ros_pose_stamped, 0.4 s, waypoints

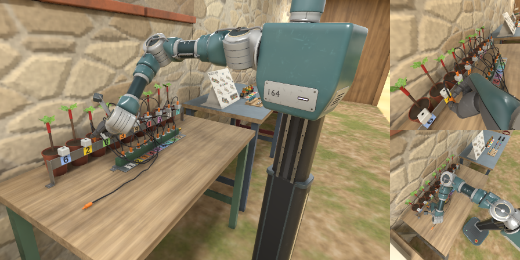R 346 -598 185, 45 -63 -63, -81 -59 1, 1, tips 15 36 124, 16 59 125, 7 45 62, -11 43 56, -22 41 51. Base. Camera 688 250 558, -68 -64 -37, -70 71 6
pose: {position: {x: 0.3459, y: -0.5982, z: 0.1852}, orientation: {x: 0.805, y: -0.408, z: 0.382, w: 0.197}}
gripper: {position: 0.0008}
thumb: {thumb_x: 0.0155, thumb_y: 0.0361, thumb_z: 0.1241}
index: {index_x: 0.0164, index_y: 0.0586, index_z: 0.1253}
middle: {middle_x: 0.0066, middle_y: 0.0450, middle_z: 0.0624}
ring: {ring_x: -0.0105, ring_y: 0.0433, ring_z: 0.0558}
little: {little_x: -0.0219, little_y: 0.0414, little_z: 0.0507}
base: {forward: 0.0000, left: 0.0000, turn_left: 0.000}

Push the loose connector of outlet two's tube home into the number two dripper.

pose: {position: {x: 0.3321, y: -0.6630, z: 0.1766}, orientation: {x: 0.759, y: -0.432, z: 0.424, w: 0.242}}
gripper: {position: 0.0000}
thumb: {thumb_x: 0.0176, thumb_y: 0.0563, thumb_z: 0.1165}
index: {index_x: 0.0199, index_y: 0.0392, index_z: 0.1171}
middle: {middle_x: 0.0066, middle_y: 0.0451, middle_z: 0.0623}
ring: {ring_x: -0.0107, ring_y: 0.0436, ring_z: 0.0556}
little: {little_x: -0.0215, little_y: 0.0414, little_z: 0.0507}
